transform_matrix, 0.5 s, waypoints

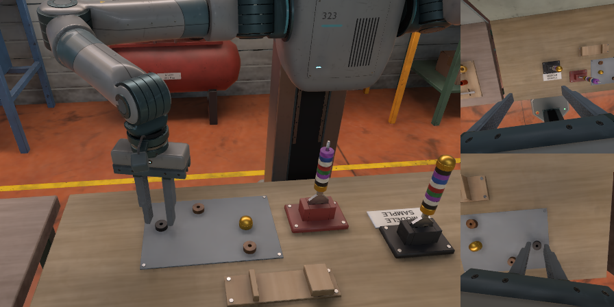R 479 -484 792, 0 0 -100, -25 -97 0, 34. L 533 111 1102, 0 0 -100, 0 -100 0, 128. Camera 1049 -417 1333, -81 10 -57, 13 99 0
right matrix: 0.969 -0.249 0.000 0.479 -0.249 -0.969 -0.001 -0.484 0.001 0.001 -1.000 0.792; gripper: 0.034
left matrix: 1.000 0.001 -0.002 0.533 0.001 -1.000 0.002 0.111 -0.002 -0.002 -1.000 1.102; gripper: 0.128

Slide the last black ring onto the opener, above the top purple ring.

right matrix: 0.968 -0.249 0.000 0.478 -0.249 -0.968 -0.001 -0.483 0.000 0.001 -1.000 0.776
left matrix: 1.000 0.000 -0.001 0.533 0.000 -1.000 0.001 0.111 -0.001 -0.001 -1.000 1.103
